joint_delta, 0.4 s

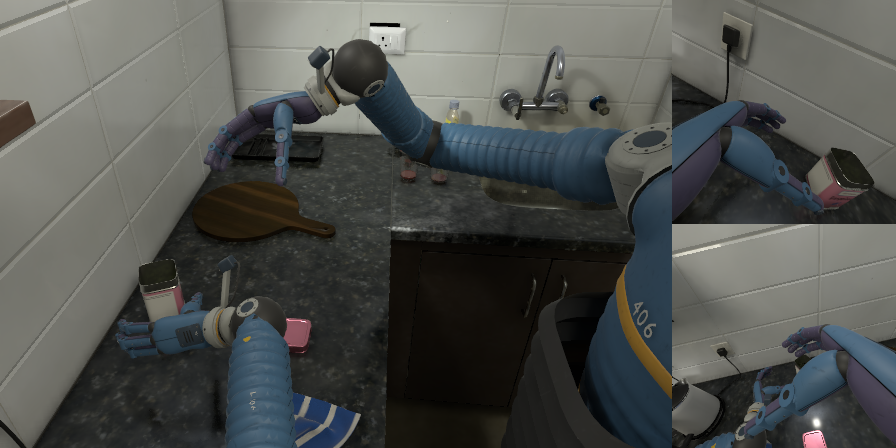R joints 63 49 -35 129 52 -84 107, 660 -158 410, 33 72 -61, 89 -46 -5, 116, tips 15 -27 139, 23 111 142, 6 111 142, -11 112 137. L joints 71 23 -86 100 2 -68 158, 835 -123 126, 59 -69 -42, -76 -65 0, 116, tips 15 27 139, 23 -111 142, 6 -111 142, -11 -112 137. Torso joints 411. Camera 452 509 778, 9 -82 -57, -99 -10 0

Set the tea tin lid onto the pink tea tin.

R566537358501493483576500 L500500500500500500500500t500500500m500500500r500500500
